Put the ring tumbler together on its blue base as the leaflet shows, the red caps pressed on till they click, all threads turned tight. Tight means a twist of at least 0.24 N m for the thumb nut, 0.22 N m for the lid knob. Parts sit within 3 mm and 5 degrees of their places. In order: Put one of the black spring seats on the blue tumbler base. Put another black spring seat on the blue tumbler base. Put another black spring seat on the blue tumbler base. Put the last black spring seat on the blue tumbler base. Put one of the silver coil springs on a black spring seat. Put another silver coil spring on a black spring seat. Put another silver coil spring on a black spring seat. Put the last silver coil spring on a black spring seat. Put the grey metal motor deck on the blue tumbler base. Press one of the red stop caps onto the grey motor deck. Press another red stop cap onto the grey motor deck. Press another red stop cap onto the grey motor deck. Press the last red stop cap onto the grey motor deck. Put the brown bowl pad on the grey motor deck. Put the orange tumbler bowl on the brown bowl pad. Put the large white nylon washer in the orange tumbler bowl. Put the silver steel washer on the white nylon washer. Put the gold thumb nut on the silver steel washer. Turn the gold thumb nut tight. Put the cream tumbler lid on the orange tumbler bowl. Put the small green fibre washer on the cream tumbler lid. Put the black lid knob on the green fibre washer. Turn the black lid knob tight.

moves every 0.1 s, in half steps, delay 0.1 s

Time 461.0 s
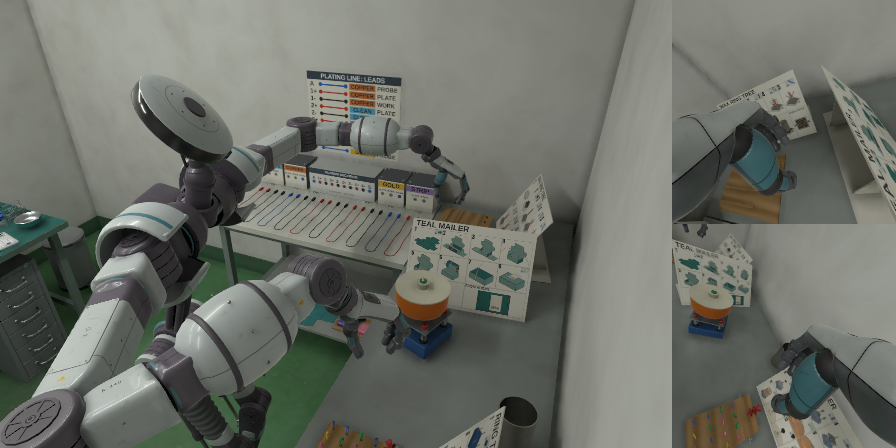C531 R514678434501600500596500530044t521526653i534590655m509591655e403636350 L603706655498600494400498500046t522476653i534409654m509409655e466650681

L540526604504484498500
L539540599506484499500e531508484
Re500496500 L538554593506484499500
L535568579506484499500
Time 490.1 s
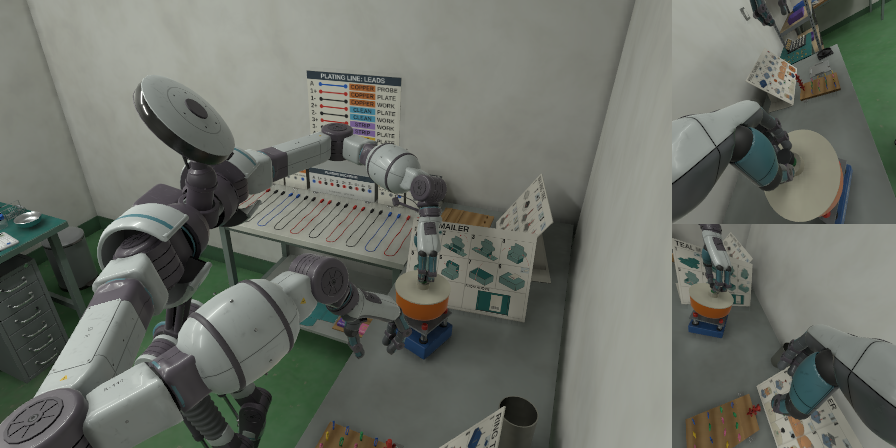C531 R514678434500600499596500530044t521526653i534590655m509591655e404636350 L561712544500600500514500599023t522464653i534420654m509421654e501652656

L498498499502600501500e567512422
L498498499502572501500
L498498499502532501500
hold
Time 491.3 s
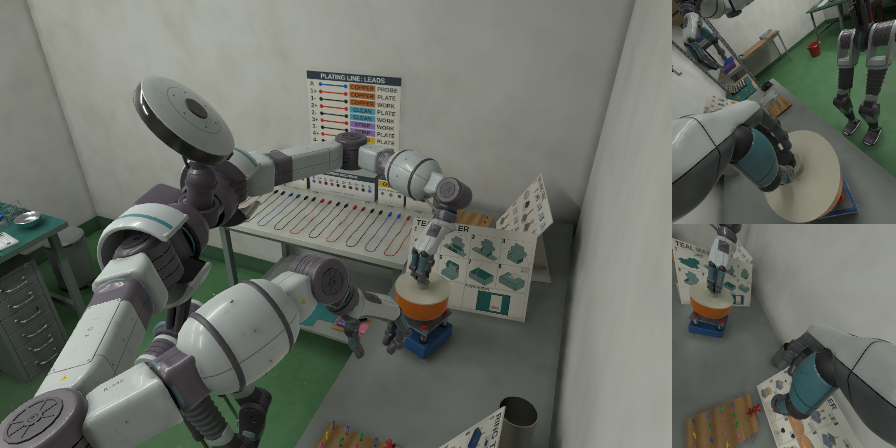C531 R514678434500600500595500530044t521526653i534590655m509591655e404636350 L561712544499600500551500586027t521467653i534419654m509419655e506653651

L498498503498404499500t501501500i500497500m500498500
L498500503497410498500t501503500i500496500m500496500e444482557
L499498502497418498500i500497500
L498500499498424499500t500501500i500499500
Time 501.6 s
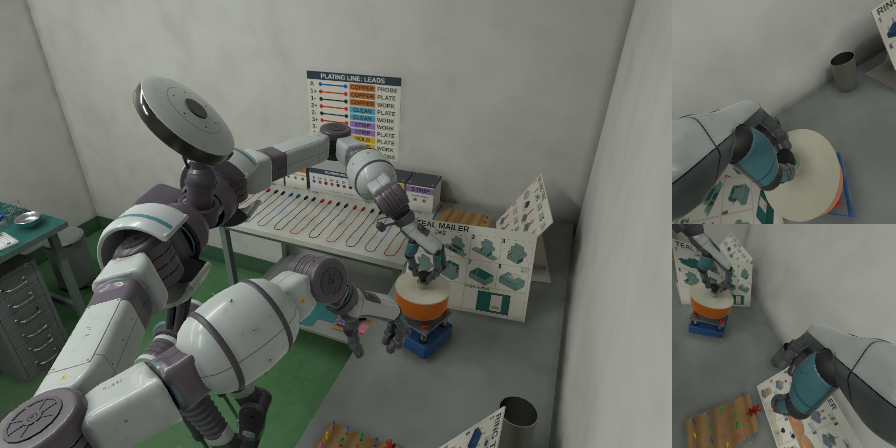C531 R514678434500600500595500530044t521526653i534590655m509591655e404636350 L560713544499600502414499551023t523464653i533420654m509421654e492649664

L503498499496574502500t500478493i499510497m500511496
L503498499497572501500t500479494m500510496
L503498499499570502500t500480494i498509497e510498492
L501498498499570502500t499480494
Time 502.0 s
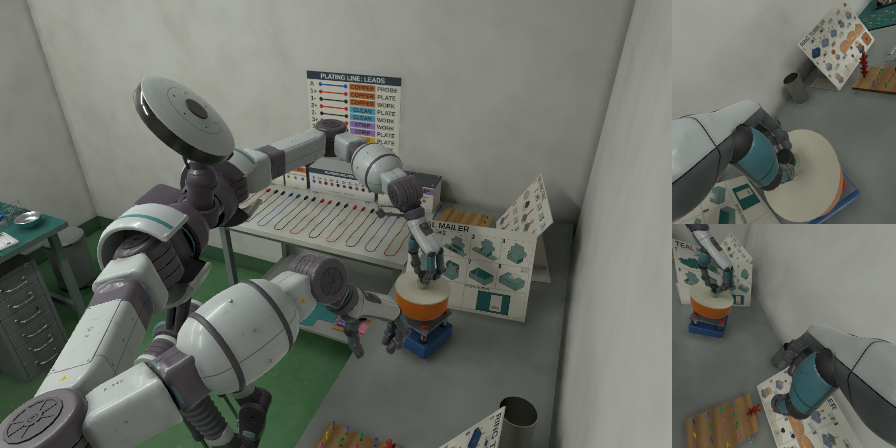C531 R514678434500600500595500530044t521526653i534590655m509591655e404636350 L561713544500600500450500587023t523464653i534420654m509420654e492648665

L501498498499572502500
L501498498499576502500
L503498499501584503500
L501498498501592503500
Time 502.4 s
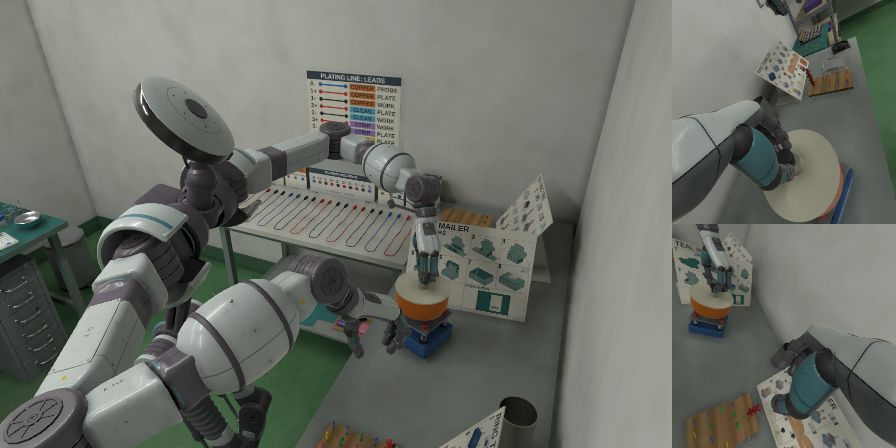C531 R514678434500600500596500530044t521526653i534590655m509591655e404636350 L561713544501600500492500600024t522464653i534420654m509420654e496650661

L501498498501598503500
L501498498501598503500e568512420
L499498497501570503500t500479494m499511496
hold
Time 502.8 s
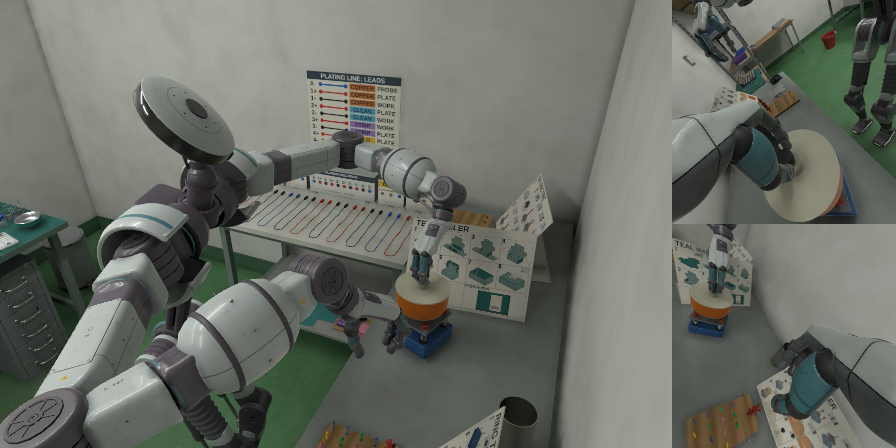C531 R514678434500600499596500530044t521526653i534590655m509591655e404636350 L561713544500600499561501579024t522464653i534420654m509420654e509654646

L498498499
hold
hold
hold
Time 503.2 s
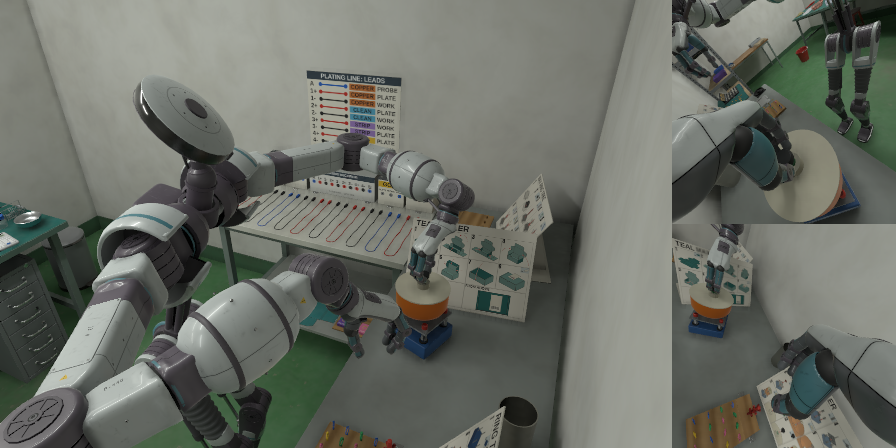C531 R514678434500600499596500530044t521526653i534590655m509591655e404636350 L561713544500600499566501575024t522464653i533420654m508420654e510654645

L499498497502496501500t499488497i499505499m500506498
L498498499500492500500t500499500i500501500m500501500
L498498499500480500500t500501500i500499500m500499500
L500498500500464500500
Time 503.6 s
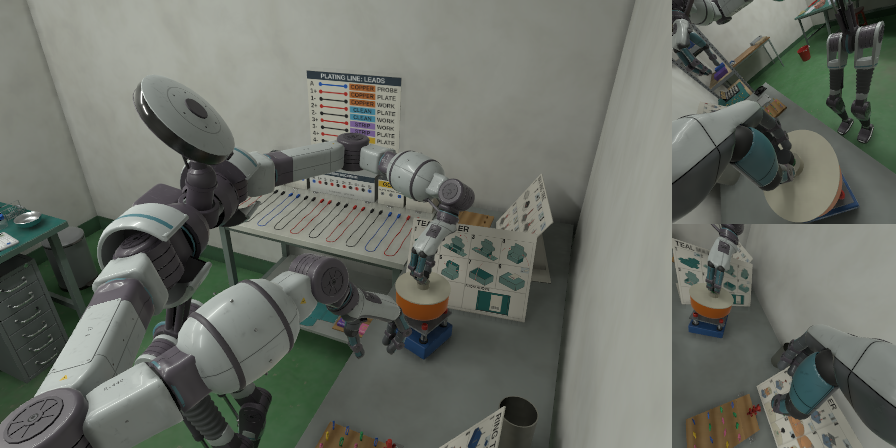C531 R514678434500600500595500530044t521526653i534590655m509591655e404636350 L561713544500600500563500578026t522466653i534419654m508420655e509654646

L500500500500434500500i500499500m500499500e458490551
L499500502500410500500t501500500i500498500m500498500
L498498503498406499500t501502500i500496500m500496500
L496498502498412499500i500496500m500497500e444482557
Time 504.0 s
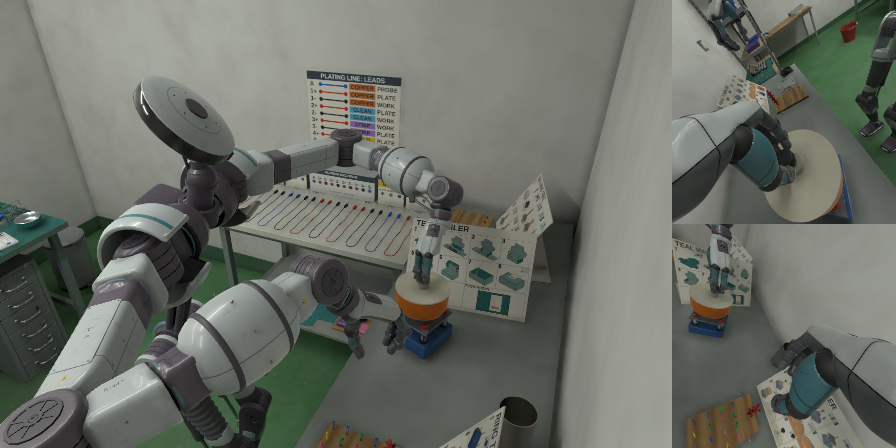C531 R514678434500600500595500530044t521526653i534590655m509591655e404636350 L561713544499600501519499598029t522467653i534417654m508418655e500652657

L497498501497418498500t500502500i500498500m500497500
L498500499498424496500
L500502500499428497500
L500498500499430497500
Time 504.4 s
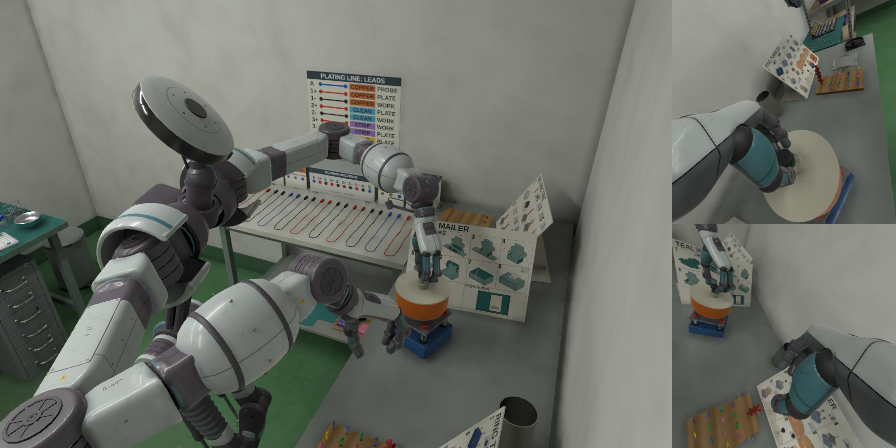C531 R514678434500600500596500530044t521526653i534590655m509591655e404636350 L561713544499600500464499593034t522469653i534414654m508415655e492649664

L500500500499432497500
L500500500499432497500m501500500
L500500500501428498500
L500500500501422498500
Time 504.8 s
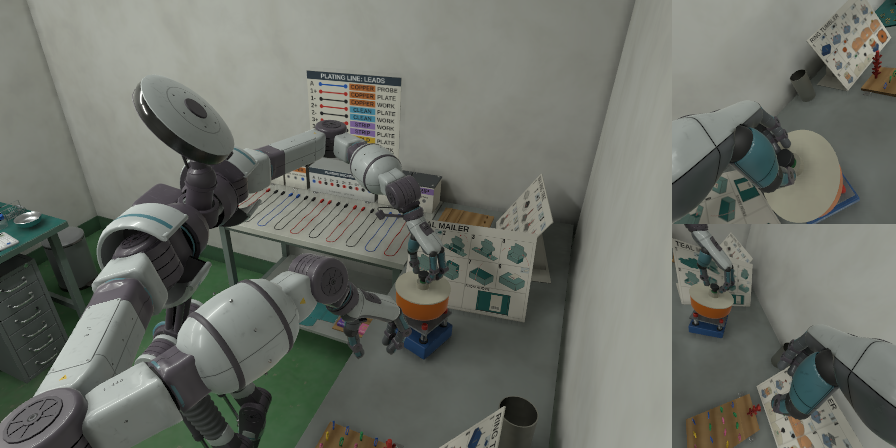C531 R514678434500600500596500530044t521526653i534590655m509591655e404636350 L561713544499600500424499566034t522469653i534415654m509414655e492649665

L500500500501416498500
L501500498501408498500e549506453
L499500497503400499500
L499500497504394498500e578508419
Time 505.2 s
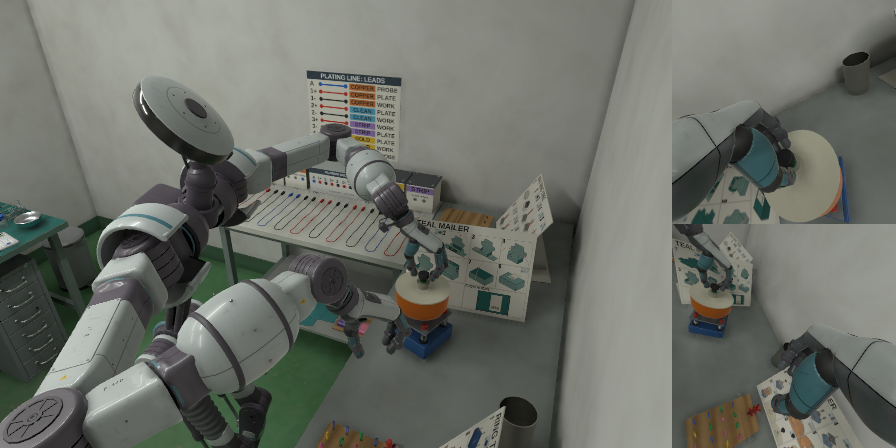C531 R514678434500600499595500530044t521526653i534590655m509591655e404635350 L560713544498600498401499511034t522469653i534415654m509414655e500651657

L499504497506394499500
L501500498506422499500
L501498498506464499500
hold
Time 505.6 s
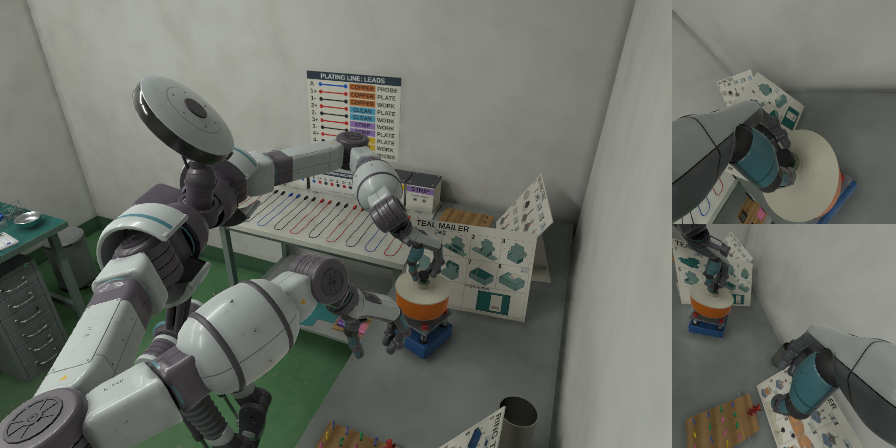C531 R514678433500600500596500530044t521526653i534590655m509591655e404636350 L560713543500600498413499451034t522469653i534415654m509414655e511654644

hold
hold
L500500500
Lt499497500i500501501m500503500
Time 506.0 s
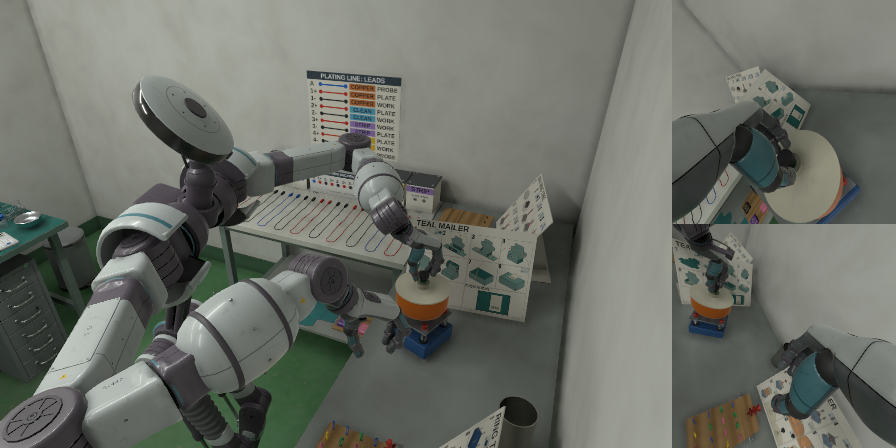C531 R514678434500600499595500530044t521526653i534590655m509591655e404636350 L560713544500600500413500450034t522469653i534415654m509414655e512654643

Lt499495500i500504501m500505500
L500500500500504500500i500504500m500505500
L499500502500506500500t500500499i500507500m500505500
L499500502500508500500t501492498i499504499m499504499
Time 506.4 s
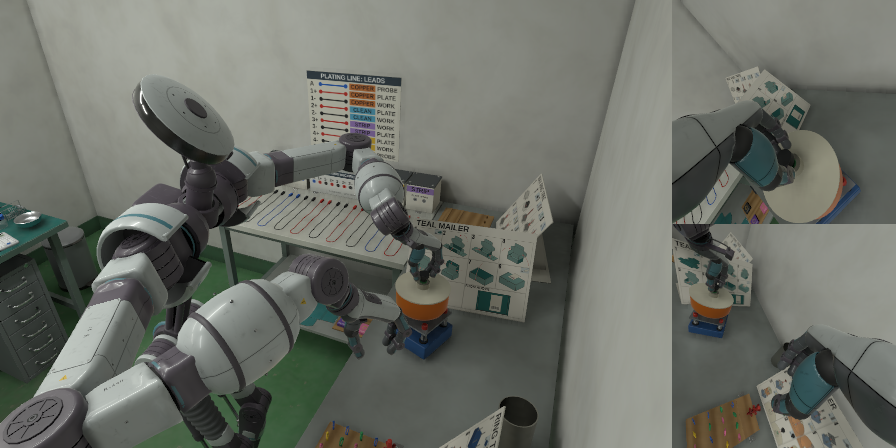C531 R514678434500600500596500530044t521526653i534590655m509591655e404636350 L560713544500600500413500451028t521467654i534417655m509418655e512654643

L500500500500510500500t502480494i499509497m499509496
L500500500500514500500t503470490i498513495m499513494e491490513
L500500500500522500500t502475492i499511496m500510495
L502500501499538502500t501478494i499510497m500509496
